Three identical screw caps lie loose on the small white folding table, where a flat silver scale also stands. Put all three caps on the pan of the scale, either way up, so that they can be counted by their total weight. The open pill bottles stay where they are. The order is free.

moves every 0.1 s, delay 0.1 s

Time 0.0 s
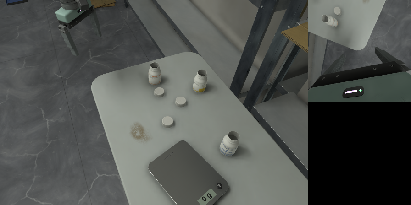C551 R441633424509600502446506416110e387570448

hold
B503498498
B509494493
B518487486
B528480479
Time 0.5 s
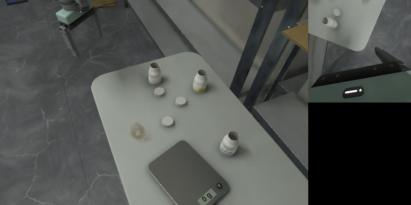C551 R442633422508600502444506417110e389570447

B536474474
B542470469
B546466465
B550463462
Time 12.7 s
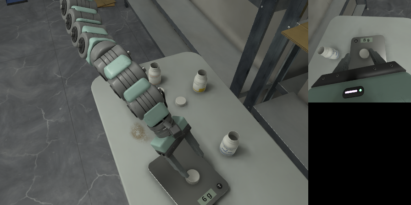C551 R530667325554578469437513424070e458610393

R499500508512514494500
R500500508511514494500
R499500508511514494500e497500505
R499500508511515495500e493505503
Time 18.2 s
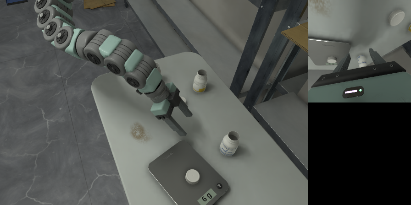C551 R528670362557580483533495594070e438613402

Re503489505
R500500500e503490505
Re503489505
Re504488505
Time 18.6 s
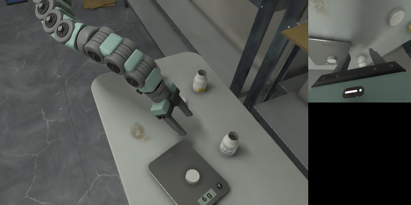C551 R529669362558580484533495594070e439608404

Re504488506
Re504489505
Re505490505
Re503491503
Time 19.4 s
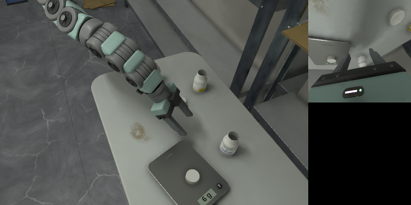C551 R529669362558580483533495594070e443600407

hold
hold
hold
hold
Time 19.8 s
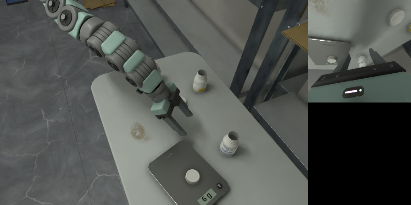C551 R529669362558580483534496594070e443599408

hold
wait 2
Re503495502
hold
Re505492503
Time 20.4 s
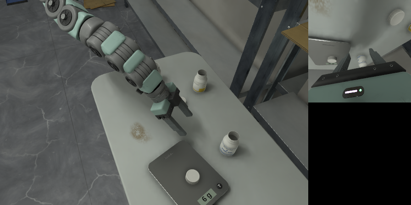C551 R529670362558580484534495594070e443599408

hold
Re507493503
Re507492505
hold
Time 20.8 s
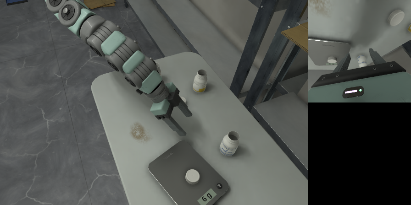C551 R528670362558580484534495594070e445597409

Re508494505
hold
Re509493507
Re511493508
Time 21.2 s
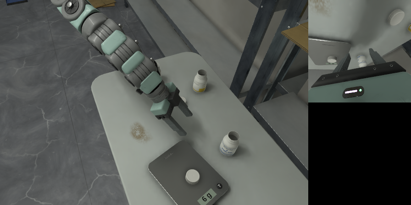C551 R529669362558580483533495594070e447594411

Re512493508
Re512493508
R500500500e513493507
Re514492508
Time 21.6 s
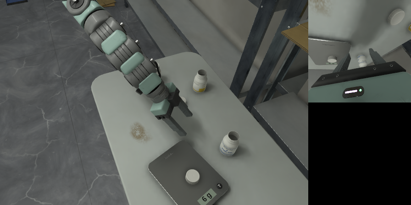C551 R529669362558580483533495594070e451592413

Re515491508
Re516490507
Re515489506
Re515489504
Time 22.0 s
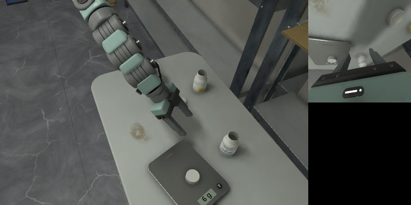C551 R529669362558580483533495594070e456588416

Re514489502
Re513488501
Re512488500
Re511487499
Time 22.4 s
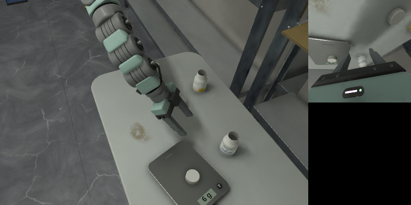C551 R529669362558580483534496594070e462584417

Re511488496
Re509488496
R499500502503504500500e510485496
R500500505507509498500e510481495
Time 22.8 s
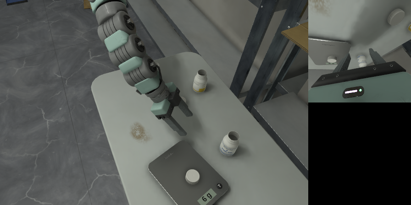C551 R529669362558580483534496594070e466579416

R500501508510513497500e511478491
R500500509512514497500e509477487
R500500511513514498500e507478487
R499500509513515498500
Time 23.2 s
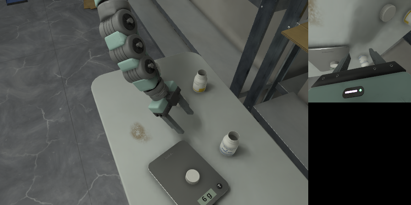C551 R528669365558579484548482586070e470571413

R500501510513515498500
R500501509512514497500
R500501509512514497500
R497502508512515498500
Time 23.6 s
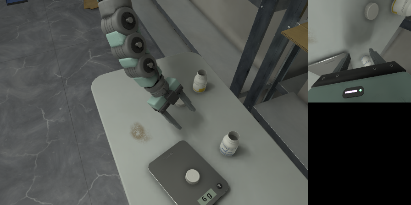C551 R529669369558580485564466569070e471566410

R500500508513515498500
R501500511513514497500
R500500507510511498500
R499501504
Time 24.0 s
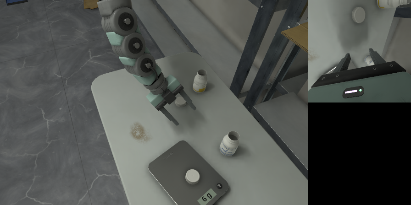C551 R528670373558580486575453547070e471563407

hold
hold
hold
R500500504505506499500
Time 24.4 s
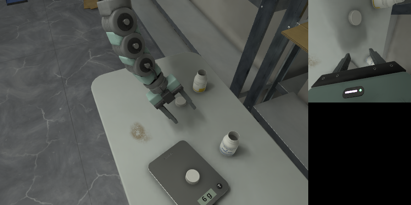C551 R528670374558580487577451541070e471562406

R500500507510512497500
R500500509512515497500
R500500508512515498500
R500500509512515498500
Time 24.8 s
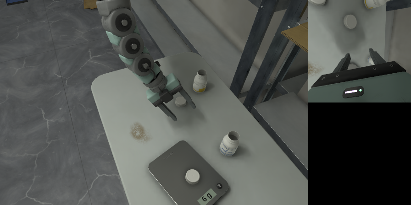C551 R528670376559580488580445524070e471561405

R499502509512514498500
R499502511513514498500
R499501509512515498500
R499501509512515498500
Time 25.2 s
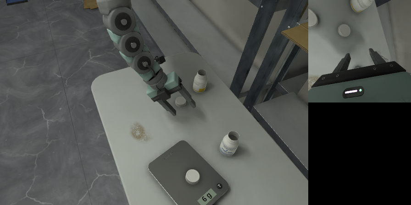C551 R528670380559580489580441496070e471560405

R500501510512515497500
R499501508512515498500
R499501510512514498500
R500500509512514498500
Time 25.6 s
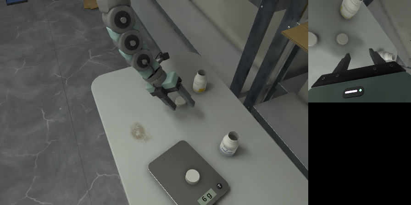C551 R528671383559580491575441469070e470560408

R500501509512515498500
R500501509512515498500
R500502508512513498500
R501501505508508499500
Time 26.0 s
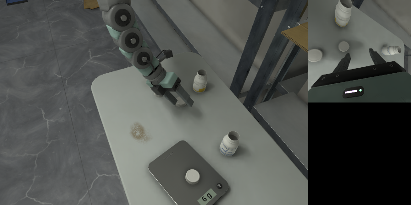C551 R528671387559580492564447444070e470561411

hold
R501500501
hold
hold
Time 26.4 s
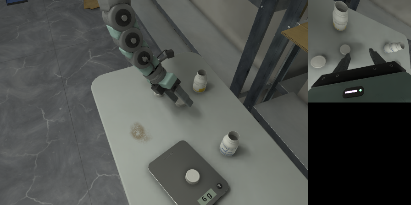C551 R528671388560580493559451436070e470561411

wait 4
R504493488497503500500
R509486475494506500500
R510481467492508500500e505489500
R506480464491510501500e505487499
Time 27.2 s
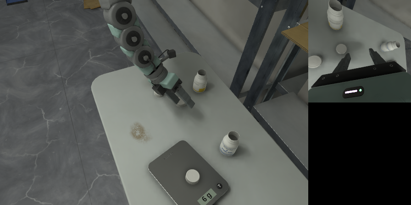C551 R530668384559580488556448436070e471559411

R502479462492511503500e506484498
R496480463493511505500e505483498
R489483466494512507500e505483498
R483487472497512509500
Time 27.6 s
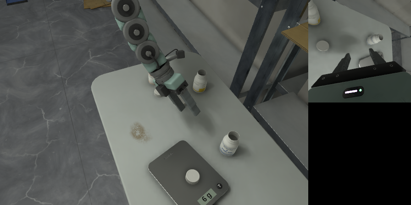C551 R530660368554579471549443434070e473553410

R479490479500511511500
R475494484502510511500
R478496492502508510500
R483499500504505508500e504493502
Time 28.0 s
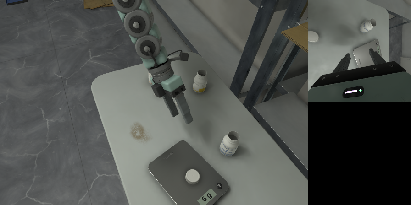C551 R522656359538585463546448428070e474546407

R489501506505503506500
R489503508506503505500
R490502510507503505500
R485502516511502507500
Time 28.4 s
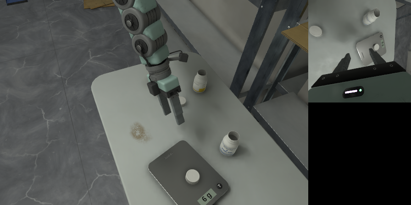C551 R516656360528590466545457422070e474543407

R484502524515501507500
R487502532517499506500
R495501538519498503500
R502498540520496500500
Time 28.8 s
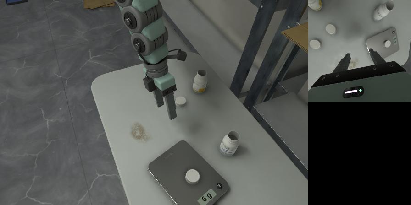C551 R511657369519597483547476415070e474539402

R508495539519494497500e499497491
R513492538518493493500e496503497
R517490535517492491500e497507501
R520488529515492490500e499509503
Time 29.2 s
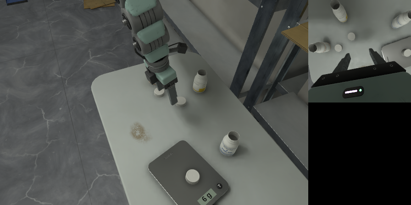C551 R513655386523597510553496416070e474537399

R521488526513492489500e500512505
R521488521510493488500e499510499
R520487516508493488500
R517488512506494490500
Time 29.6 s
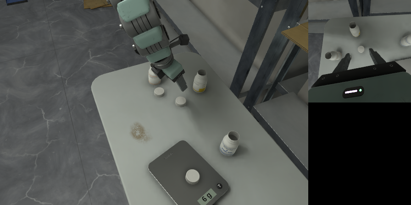C551 R522650396535589530563502422070e473541400

R512491509505495492500
R506495505
R501499501501500498500
hold
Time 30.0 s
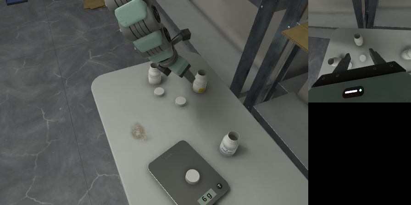C551 R527646400541582539568500427070e473543398

hold
hold
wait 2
R499501500
hold
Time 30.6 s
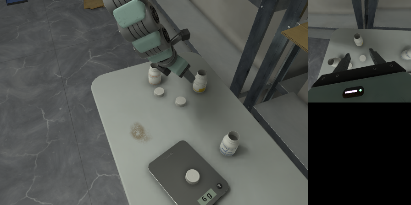C551 R527646400542582539568500426070e473543398

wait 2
R500501500
R500506500e500506500
R500514500e500514500
R499522500e500522500
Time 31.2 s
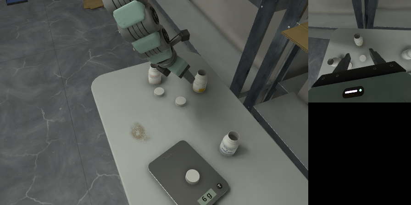C551 R527647401542582539568500426070e473544398

R500526500e501526500
R500526500e501525500
R500522499e500522500
R501519499e500519500
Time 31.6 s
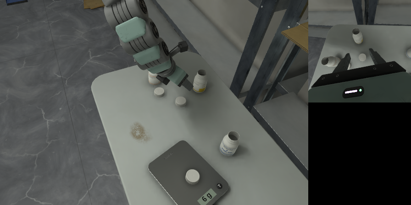C551 R527658401542582539568500426070e473554398

R501518500e500518500
R500518500e500519499
R500519500e500519500
R500518500e500518500
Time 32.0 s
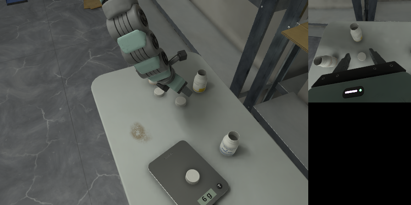C551 R527666401542582539568500426070e473562398

R500513500e499514500
R500506500e498507499
hold
hold
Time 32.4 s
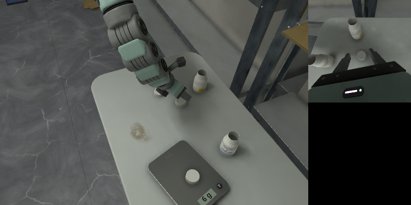C551 R527671401542582539568500426070e473568398

hold
R499502500
hold
R501505500
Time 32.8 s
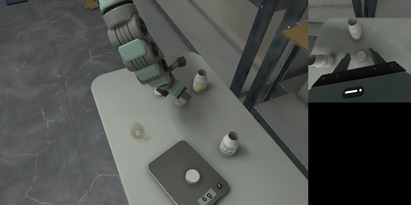C551 R527671401542582539568500426070e473568398

R503513501
R503520502500499500500
R503522502
R502522503
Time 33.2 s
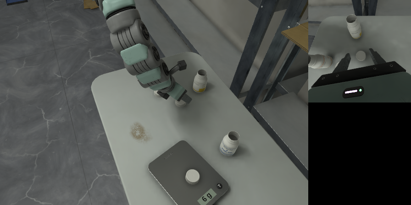C551 R528676401542582539568500427070e475572399

R502520504
R501515503
R500507500
R501501499
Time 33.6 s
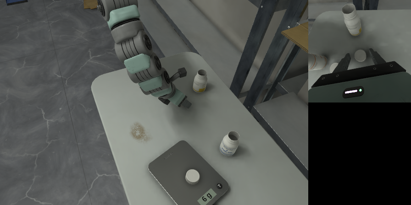C551 R528685402542582540569500427070e476581401

hold
R501500500500500500466
hold
R500500500
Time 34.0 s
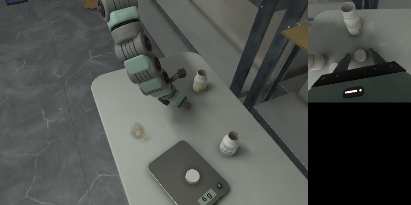C551 R528685402542582539568500427070e476581401

hold
hold
hold
hold
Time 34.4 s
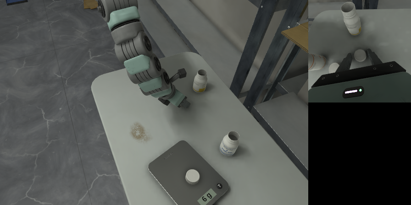C551 R528685402542582539568500427053e476581401

hold
hold
hold
R500496500
R500489500500500500504
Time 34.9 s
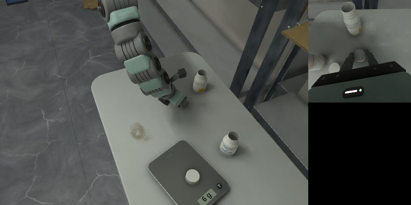C551 R528685402542582539568500427043e476581401

R501482497
R500476494
R498477491
R500480490
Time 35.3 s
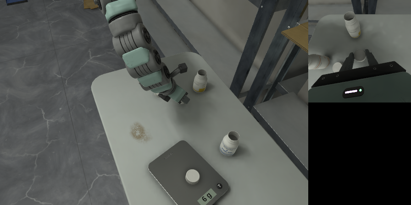C551 R528676400542582539568499427043e475574399

R499489492
R499496496
hold
hold
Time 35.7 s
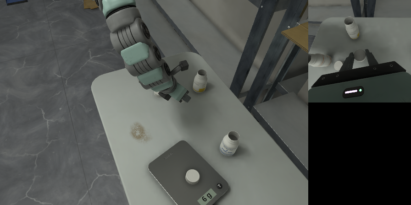C551 R528672397542582539568500427043e474571398

hold
R499499492500504500500
R498499484500508500500
R497498474500512500500
R496498467500516499500
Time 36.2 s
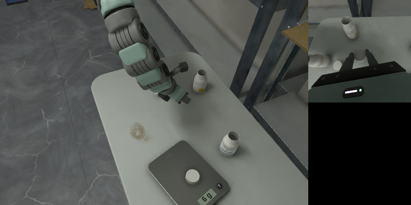C551 R528672394544582537564500423043e473570397

R495498463500518499500
R495498463499519499500
R496497462499519499500
R495497461500519499500
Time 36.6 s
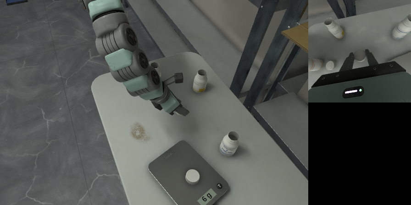C551 R526671380552581525544500410043e467570392

R494497461500519499500
R494497461499519499500
R495497462499519499500
R495497462500518499500
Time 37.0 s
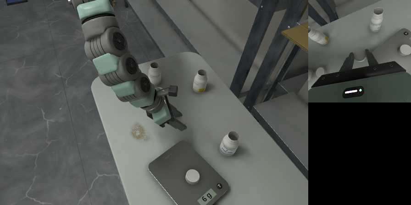C551 R524670363558581510518499402043e462570389

R494497461500518499500
R494497460499519499500
R494497462499519500500
R494498462499519500500
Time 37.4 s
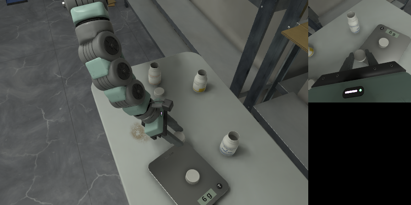C551 R522669347560580495491500400043e460570386

R493497462500519499500
R492498462500519499500
R493501463499519499500
R494506466499518500500
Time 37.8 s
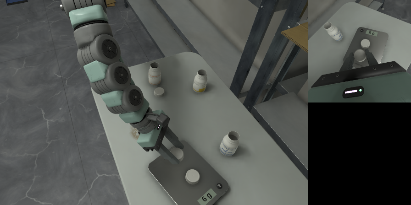C551 R519668331557579479465500406043e460570382

R494519474499512500500
R496528483
R498527492
R501519498
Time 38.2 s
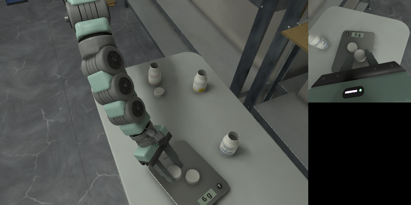C551 R517675320552579469449500414043e461579380

R503509501
hold
hold
hold
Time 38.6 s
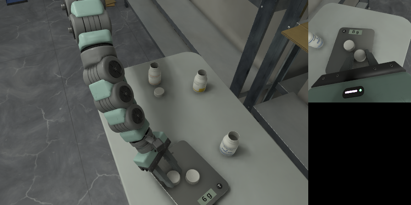C551 R517680319553579468449500414043e461586381

hold
hold
R501500501
hold
hold
